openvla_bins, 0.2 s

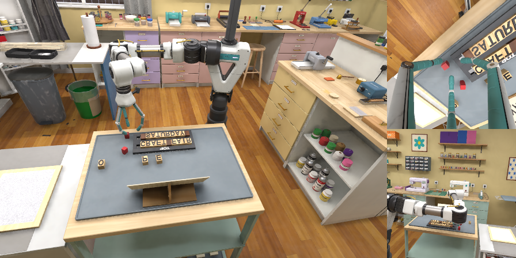R -301 -1 1009, -5 78 62, 53 55 -65, 54, tips 0 -33 199, 29 17 199, -29 17 199. Base. Camera 721, 6 -77 -63

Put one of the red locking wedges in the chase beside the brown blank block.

120 128 130 127 163 157 79 128 128 128 128 128 128 128 128 128 128 128 128
